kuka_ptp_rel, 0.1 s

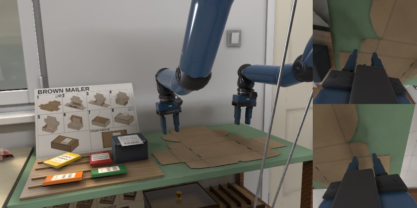R joints -3 27 64 4 -91 3, 599 -172 75, 0 8 -100, 0 -100 -8, 44. L joints -3 28 64 4 -91 3, 599 172 75, 0 -8 -100, 0 -100 8, 44. Torso joints 747. Base. Camera -428 517 376, 95 -27 -17, -28 -96 -4

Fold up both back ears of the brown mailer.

R: PTP_REL {A1 -0.12, A2 0.41, A3 -2.65, A4 0.00, A5 2.22, A6 -0.05}
L: PTP_REL {A1 -0.07, A2 0.36, A3 -2.56, A4 0.00, A5 2.18, A6 -0.09}
